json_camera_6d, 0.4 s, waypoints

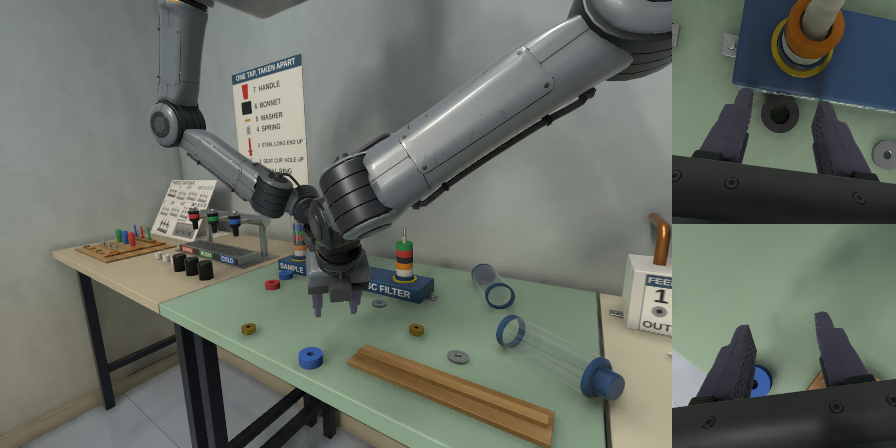R -1 145 577, -3 73 68, 99 -6 11, 52. L 9 110 837, 36 74 57, 79 8 -61, 52. Base. Camera 1130, -4 -98 -19
{"right": {"position": [-0.001, 0.145, 0.577], "rotation": [-0.119, -0.680, 0.723, 0.992, -0.059, 0.108], "gripper": 0.052}, "left": {"position": [0.009, 0.110, 0.837], "rotation": [0.496, -0.667, 0.555, 0.791, 0.084, -0.606], "gripper": 0.052}, "base": [0.000, 0.000, 0.000]}

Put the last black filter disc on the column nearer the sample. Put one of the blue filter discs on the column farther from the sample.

{"right": {"position": [-0.043, 0.171, 0.535], "rotation": [-0.066, -0.680, 0.730, 0.998, -0.051, 0.043], "gripper": 0.052}, "left": {"position": [0.009, 0.110, 0.837], "rotation": [0.496, -0.667, 0.555, 0.793, 0.088, -0.603], "gripper": 0.052}, "base": [0.000, 0.000, 0.000]}
